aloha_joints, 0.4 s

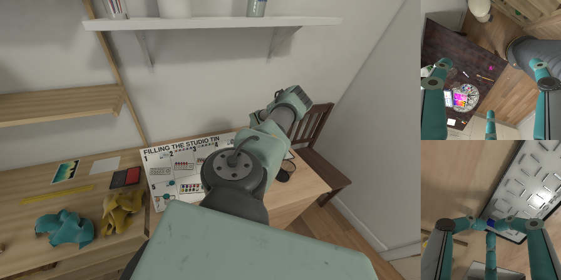R joints 82 115 -137 68 -73 52 -13, -28 -744 29, -2 1 -100, -47 88 2, 15, tips 0 -17 132, 13 7 132, -13 8 132. L joints -11 141 10 100 -68 93 -103, 398 389 466, 0 0 -100, 0 -100 0, 142, tips 0 82 147, 71 -41 147, -71 -41 147. Torso joints 438. Base. Head -74 42. Camera 44 -83 680, 20 -71 -67, -96 -27 0
[-0.191, 2.469, 0.171, 1.749, -1.189, 1.615, -1.803, 1.00, 0.000, 0.082, 0.147, 0.071, -0.041, 0.147, -0.071, -0.041, 0.147, 1.438, 2.002, -2.398, 1.188, -1.282, 0.900, -0.223, 0.11, 0.000, -0.017, 0.132, 0.013, 0.007, 0.132, -0.013, 0.008, 0.132, 0.438, 0.000, 0.000, 0.000, -1.300, 0.734]

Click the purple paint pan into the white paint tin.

[-0.192, 2.469, 0.172, 1.748, -1.188, 1.615, -1.803, 1.00, 0.000, 0.082, 0.147, 0.071, -0.041, 0.147, -0.071, -0.041, 0.147, 1.349, 1.972, -2.264, 1.196, -1.305, 0.963, -0.306, 0.23, 0.000, -0.025, 0.133, 0.021, 0.012, 0.133, -0.021, 0.012, 0.133, 0.438, 0.000, 0.000, 0.000, -1.299, 0.734]
